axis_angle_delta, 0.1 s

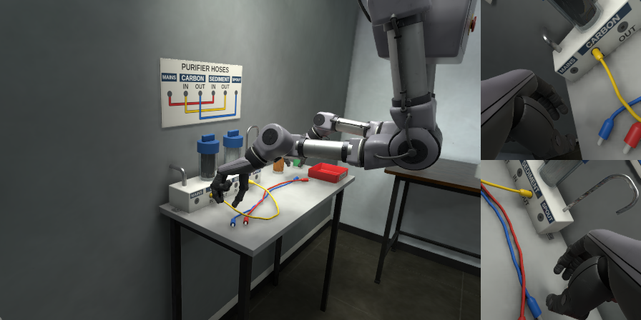R 412 -206 82, 18 -20 -96, 88 48 6, 30, tips 15 24 124, 22 70 126, 5 69 125, -11 40 66, -27 38 59. L 363 284 84, 1 27 -96, -98 -19 -7, 30, tips 15 -24 124, 22 -70 126, 5 -69 125, -11 -40 66, -27 -38 60. Base. Camera -129 877 421, 58 -76 -27, -79 -62 4

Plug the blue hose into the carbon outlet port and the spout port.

right position: 0.0 -0.2 0.0; gripper: 3.0; thumb: 0.0 0.0 0.0; index: 0.0 0.0 0.0; middle: 0.0 0.1 0.0; ring: 0.0 0.1 0.0; little: 0.0 0.0 -0.1
left position: 0.0 -0.2 -0.1; gripper: 3.0; thumb: -0.1 0.1 0.0; index: 0.0 0.0 0.0; middle: 0.0 -0.1 0.0; ring: 0.0 0.0 0.0; little: 0.0 0.0 0.0
base: 0.0 -2.1 0.0
